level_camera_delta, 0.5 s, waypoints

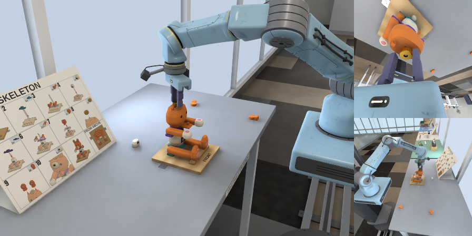R -8 405 965, 0 100 0, -42 0 91, 33. Camera 599, 0 44 90, 100 0 0

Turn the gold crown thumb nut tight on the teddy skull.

R491499487500377500500
